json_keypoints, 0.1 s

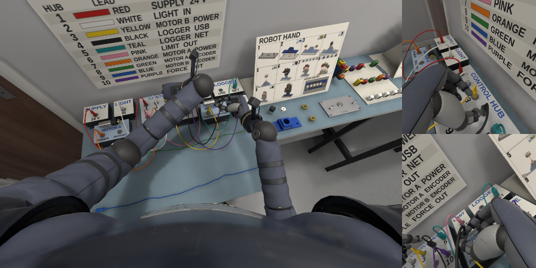R 511 -75 152, 39 82 -41, 88 -47 -10, 5, tips 15 33 124, 15 60 126, 6 44 65, -10 42 58, -22 41 52. L 586 112 132, 56 6 -83, 9 -100 -1, 13, tips 15 -27 124, 15 -67 126, 6 -43 74, -10 -40 66, -22 -39 59. Base. Head 0 63. Camera 113 -1 667, 45 0 -89, 0 -100 0
{"right": {"points": [464.4, -173.5, 200.8, 500.5, -68.9, 152.8, 522.1, -80.3, 150.3], "thumb": [15.0, 32.8, 124.1], "index": [15.4, 60.3, 126.1], "middle": [6.5, 44.4, 65.0], "ring": [-10.1, 41.7, 57.7], "little": [-22.0, 40.7, 52.3]}, "left": {"points": [518.8, 104.5, 231.2, 587.0, 95.0, 131.5, 584.2, 128.1, 131.9], "thumb": [15.2, -26.9, 124.2], "index": [15.1, -66.8, 125.5], "middle": [6.5, -43.3, 74.1], "ring": [-9.6, -40.4, 65.8], "little": [-21.7, -38.7, 59.2]}, "base": [0.0, 0.0, 0.000], "head": [-0.001, 1.101]}

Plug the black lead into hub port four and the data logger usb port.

{"right": {"points": [473.5, -169.5, 207.8, 519.1, -72.7, 152.7, 535.6, -83.8, 150.5], "thumb": [16.6, 42.2, 121.7], "index": [17.0, 50.1, 123.5], "middle": [6.4, 44.3, 64.8], "ring": [-10.2, 41.8, 57.6], "little": [-21.3, 41.2, 51.8]}, "left": {"points": [508.6, 123.1, 242.9, 573.0, 105.2, 141.9, 575.2, 138.5, 142.9], "thumb": [15.1, -26.9, 124.2], "index": [15.0, -66.5, 125.5], "middle": [6.4, -43.4, 74.4], "ring": [-9.7, -40.4, 65.9], "little": [-21.2, -38.9, 59.0]}, "base": [0.0, 0.0, 0.001]}
